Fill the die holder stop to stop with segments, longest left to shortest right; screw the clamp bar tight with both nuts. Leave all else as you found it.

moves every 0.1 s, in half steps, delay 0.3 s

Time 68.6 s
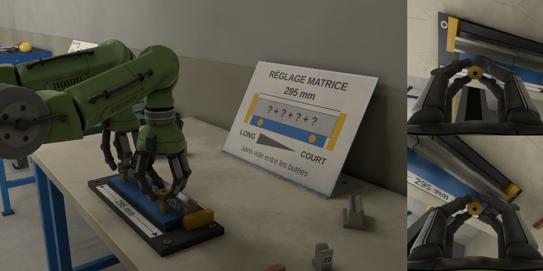C516 R479589446501600500594499465009t518488647i518513647m482513647r482487647e431533385 L451589487500600500574500432010t518512647i518487647m482487647r482515646e379530458

R498500498500550500500i500494499r500506499 L498500498500550500500i500506499m500506499r500495500
R498500498502580500500t500508497i500490496m500490496r500510496 L498500498500582500500m500505499r500495500
R500500498502602500500t500513494i500484492m500483492r500517492 L498500498500604500500r500495500
R500500498500614502500t500515492i500480490m500480489r500520489 L498500498500616500500t499493497i500510496m500508497r500493497
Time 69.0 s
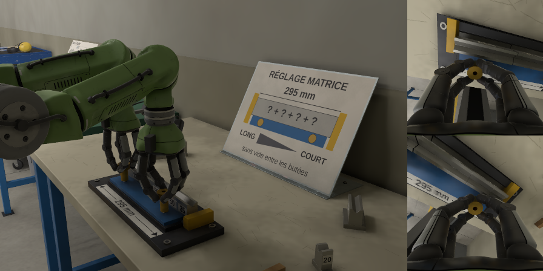C516 R479589446501600500591499458001t519492648i518509647m482509648r482491648e431533385 L451589487500600500569500427001t519508647i518491648m482491647r482510647e379530458

R498500498500616500500t499515492i500480490m500480489r500521489e506506505 L498500498500618500500t499488494i500517492m500515493r500486493e502524500
R500498500500616500500t499515492i500479489m500481489 L498500500500618500500t499484492i500524488m500521489r500481489
R500498498500616500500m500481490 L498498500500618500500t499486492i500523488
R500498498500616500500 L498498498500620500500
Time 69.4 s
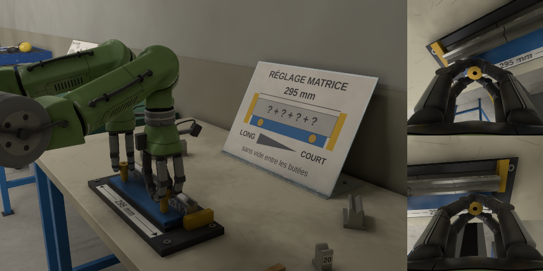C516 R479589446500600500543500410000t520495647i518507647m482505646r482495646e432537386 L451589487500600500505500400000t519506647i518491648m482493647r482508647e380533458

R500498498500616500500 L498498498500620500500t499490494
R500498498502618500500 L498498498500618500500
R500498498500616500500 L496498498500616500500
R500498498500616500500 L496498498502618500500
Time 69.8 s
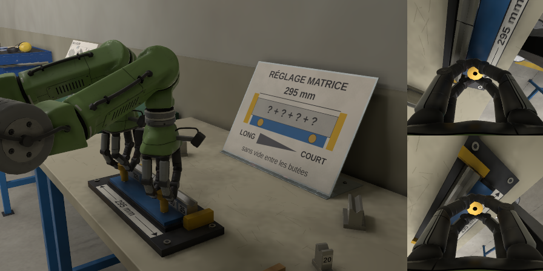C516 R479589446500600500461500408000t520495647i518507646m482504646r482497646e432539386 L451589487500600500427500432000t520500645i518494647m482495646r482507646e380537458

R498498498500616500500 L496498498500618500500
R498498498500616500500 L496498498500618502500
R498498498500616500500 L498498498500618500500
R498498496502616500500 L496498498500618500500
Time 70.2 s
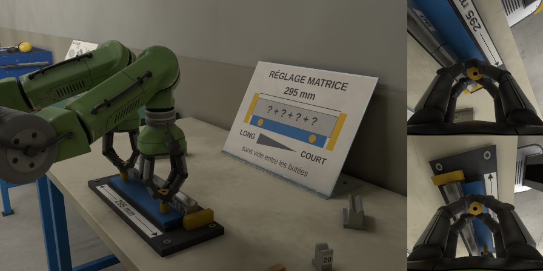C516 R479589446500600500405500469000t520495647i518507646m482504646r482497646e432543387 L451589487500600500401500512000t520500644i518494647m482495646r482507646e380540458

R498498498502616500500 L496498500502618500500m500518490
R498498498500616500500 L498498500502620500500
R498498498500616500500 L498498500502618500500
R498498498500616500500 L498498500500618500500
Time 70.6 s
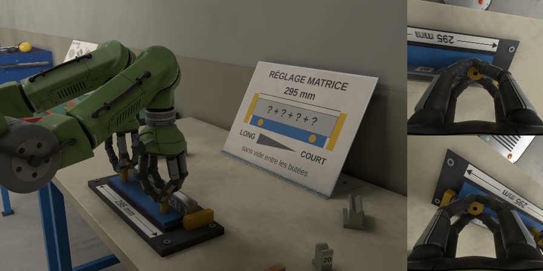C516 R479589446500600500414500552000t520495647i518507646m482504646r482497646e433547387 L451589487500600500445500583000t520500644i518494647m482495646r482507646e381543458

R498496498500616500500 L498498500500618502500
R498498498500616500500 L498498500502618500500
R498498498502616500500e500498500 L498498500502618500500
R498496498502616500500 L498498498500618500500
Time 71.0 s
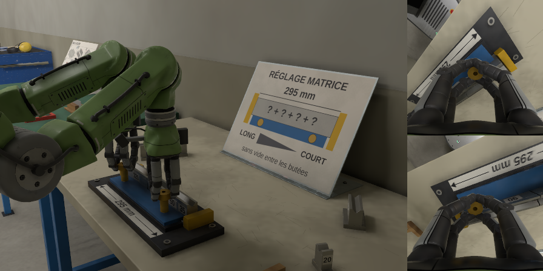C516 R479589446500600500473500596000t520497646i518506646m482504646r482497646e434550388 L451589487501600500518500598000t520500644i518494647m482496646r482507646e381546459

R498498500500612500500i500481490m500483490e500496500 L498498498500614500500i500520489
R498498500500592500500t499506496i500488494m500490494r500510494 L498496500500594500500t499498498i500513493m500510494r500489494
R498496500500568500500t499494499i500502498m500504499r500496499 L498496498500568500500t499510501i500498497m500496498r500501498
R498496500500536500500t499485501i500512501m500514501r500486501 L500496498500536500500t499517502i500488500m500486501r500510500
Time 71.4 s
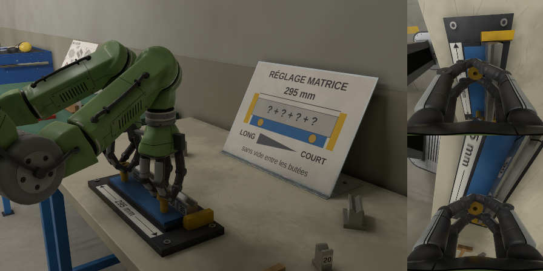C516 R479589446500600500563500577000t520497646i518506646m482504646r482497646e434551388 L451589487500600500592500540000t520500644i518494647m482496646r482507646e382549459

Rt499485501i500514501m500515501r500484501 Lt499518503i500486501m500485502r500511501
Rt498487501i500514501m500515501r500484501 L496496498500502500500t498515502i500487501m500485502r500512502
R496500498500500500500t499496500i500506500m500506500 Lt499506501i500493501r500505501
Ri500501500r500498500 L498500500t499500500i500498500m500498500
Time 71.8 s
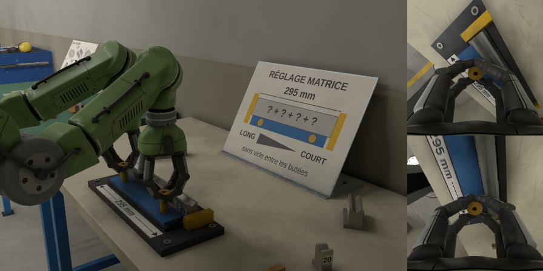C516 R479589446500600500593500536002t520491646i518508645m482508645r482493645e434551389 L451589487500600500599500489001t520508645i518491645m482492645r482510645e383551459

Rt500502500m500499500r500502500 Li500501500m500502500r500499500
hold
hold
R498498498500476498500 L498496498502476500500
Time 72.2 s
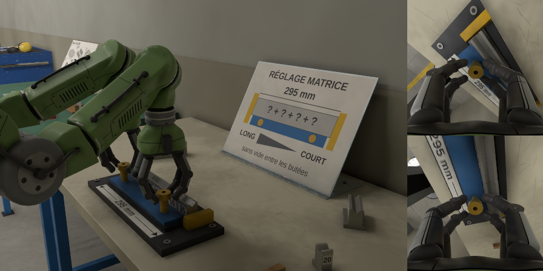C516 R479589446500600500593500536025t518480647i518520646m482520646r482478647e434551389 L450589487500600500599500488025t518521647i518479647m482478647r482520647e383550459

R498496498500448498500 L498494498502448500500
R498496498500418500500 L498494498500418498500
R498496500500398500500 L498498500500398498500
R498498498500386500500 L498500500500386500500
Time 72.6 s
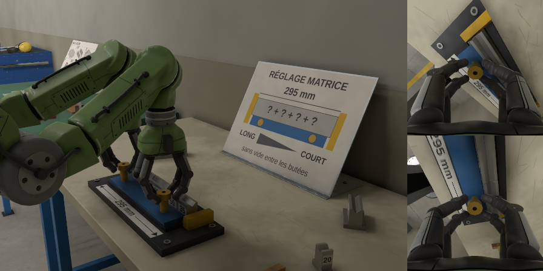C516 R479589446500600500591500542022t518481647i518519647m482519646r482481646e434551388 L451589487500600500600500495023t518519647i518480647m482481647r482519647e383550459

R498498500500384500500 L498498500500384500500
R500500498500384500500 L500498500500384500500
R498498498500384500500 L500498498500384498500
R498498498500384500500 L498498498500384498500
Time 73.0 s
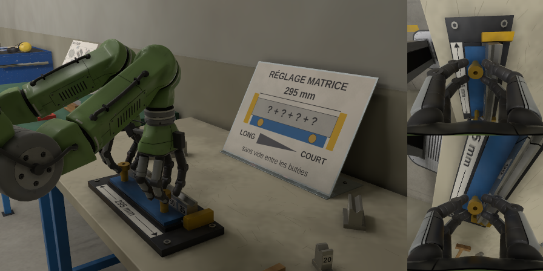C516 R479589446500600500542499591022t518481647i518519647m482519646r482481646e433549388 L450589487500600500579500561023t518519647i518480647m482481647r482519647e382547459

R498498500500384498500 L498498498500384500500
R498498500500384498500 L498500500500386500500
R498500500498384500500 L498500498500384500500
R500500498498384500500 L498498498500384498500
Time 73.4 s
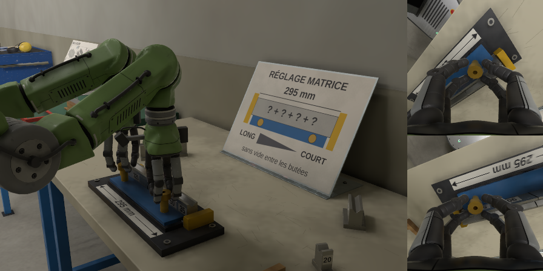C516 R479589446500600500459499591022t518481647i518519647m482519646r482481646e433546387 L451588487500600500506500600023t518519647i518480647m482481647r482519647e381543458

R498498498500382500500e496478496 L498498500500384498500e496492500
R498498498502382498500 L498498500500384500500
R498498498500384498500 L500498498500382500500
R498500498500384500500 L498500498500382498500
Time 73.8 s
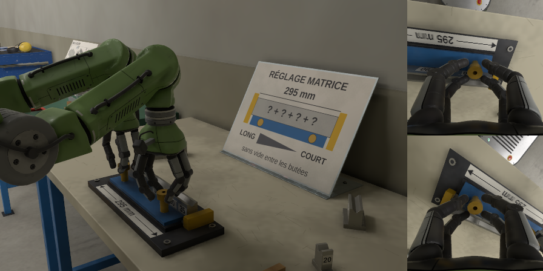C516 R479589446500600500404500529022t518481647i518519647m482519646r482481646e433543387 L451588487500600501429500570023t518519647i518480647m482481647r482519647e380539458

R498498500500384500500 L498498498500384498500
R498498500500384500500 L498498500500384500500
R498498498500384498500 L498498500500384500500
R500498498500382498500 L498500500500384498500
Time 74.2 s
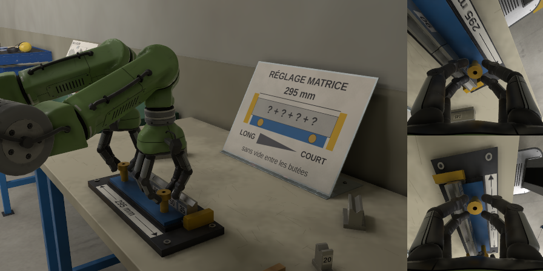C516 R479589446500600500416500446022t518481647i518519647m482519646r482481646e432539386 L451588487500600500400500491023t518519647i518480647m482481647r482519647e380536458

R498500498500382500500 L498500498500384498500
R498500500500384500500 L498498498500384498500e500502500
R498498500500384500500 L500498498500384500500
R498498498500384498500 L498500498500384500500e502502500
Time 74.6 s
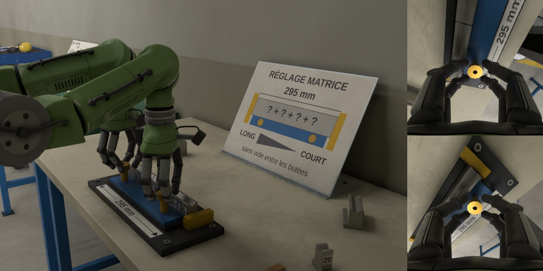C516 R479589446500600500486500401022t518481647i518519647m482519646r482481646e431535385 L451589488500600500441500419023t518519647i518480647m482481647r482519647e379531458

R500498498500388498500t500503500i500497500m500498500r500502500 L498498500500386500500t500496500i500503500m500503500r500497500
R498502498500408500500t500505500i500495500m500496500r500505500 L498502500500408498500t500494500i500505500m500506500r500495500
R498502500500432500500t500505500i500495500 L498504498500432500500t500494500i500505500r500495500
R498502500500464500500t500505500i500495500m500496500r500505500 L498502498500464500500t500494500i500505500m500506500r500495500
